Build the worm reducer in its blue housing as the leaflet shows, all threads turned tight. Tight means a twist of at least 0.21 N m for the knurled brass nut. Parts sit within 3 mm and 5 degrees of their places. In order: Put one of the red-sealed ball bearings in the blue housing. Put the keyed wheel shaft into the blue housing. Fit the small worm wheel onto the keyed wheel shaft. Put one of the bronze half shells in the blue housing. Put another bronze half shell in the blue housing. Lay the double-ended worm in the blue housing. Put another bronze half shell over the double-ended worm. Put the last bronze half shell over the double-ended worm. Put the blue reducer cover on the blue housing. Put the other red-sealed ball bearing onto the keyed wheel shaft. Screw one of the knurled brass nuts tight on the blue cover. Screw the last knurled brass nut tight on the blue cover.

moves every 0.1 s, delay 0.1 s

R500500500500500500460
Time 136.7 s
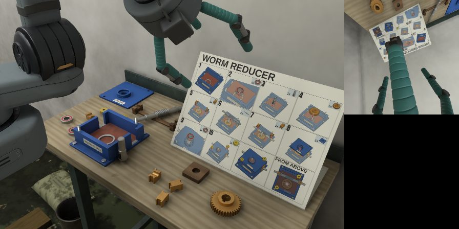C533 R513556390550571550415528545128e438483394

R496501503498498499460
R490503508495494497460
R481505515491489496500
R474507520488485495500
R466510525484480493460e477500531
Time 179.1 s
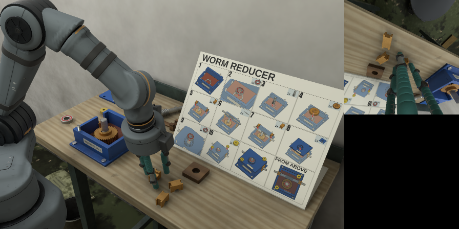C533 R483651411512598518412519456046e426546407

hold
hold
hold
hold
hold
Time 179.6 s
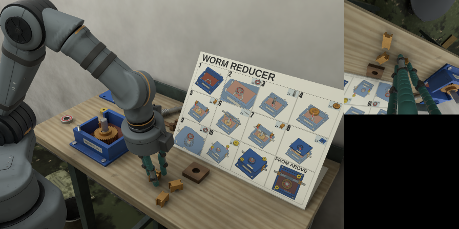C533 R483651411512598518412519456029e426546407

hold
hold
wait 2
R499490502
R498481505500500499500
R493479515499501497500
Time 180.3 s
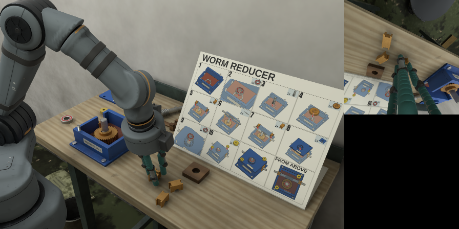C533 R483648411512598518412519456029e424545408

R487482527500503496500
R481481540500504496500
R477480549500504496500
R475482553500503499500
R475486552501503503500
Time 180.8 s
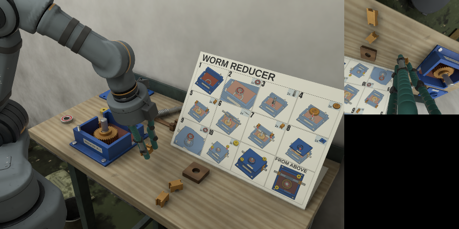C533 R473637434520597516411525461029e405540415

R479490543501503505500
R484494533501502505500
R490500521502501504500
R495506510
R499506503
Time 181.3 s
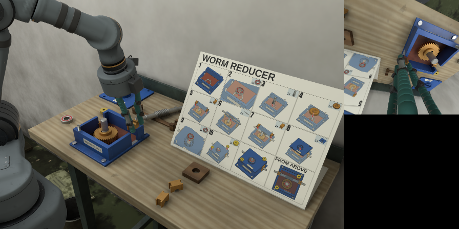C533 R465634449514598517409519464029e404540418

hold
hold
hold
R500500499499501500500
R500502500
R500504500
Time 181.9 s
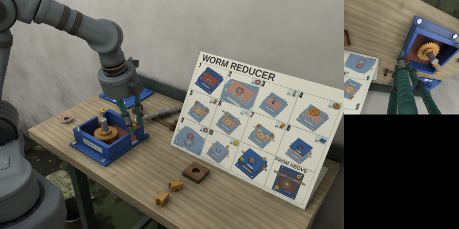C533 R465636449514598516408519465029e404541418

R500505500
R500505500
R500506500
R500510500
R500514500
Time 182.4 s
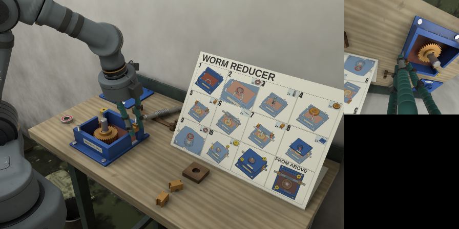C533 R465639450514598516408519465029e406541419

R500517499
R500517499
R500515500
R500511500
R500506500
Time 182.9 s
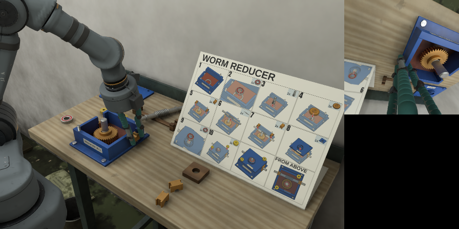C533 R465648449514598516408519465028e409543420

hold
hold
R500501500500500499510
R500501500500500499508
hold
